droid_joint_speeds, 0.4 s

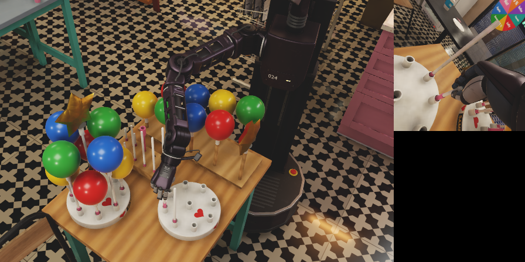R joints 91 38 -107 66 64 -42 42, 682 -246 132, 9 -10 -99, 100 2 9, 1, tips 13 32 104, 20 46 105, 5 46 105, -8 35 51, -18 33 46. Torso joints 600. Base. Camera 1314 43 1204, -65 -20 -74, -34 94 4

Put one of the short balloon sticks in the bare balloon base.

[0.02, 0.03, -0.10, 0.11, -0.19, 0.06, 0.22, 1.00, -0.002, 0.001, -0.001, 0.000, 0.000, 0.000, 0.000, 0.000, 0.000, 0.000, 0.000, 0.000, 0.000, 0.000, 0.000, -0.013, 0.000, 0.000, 0.000]
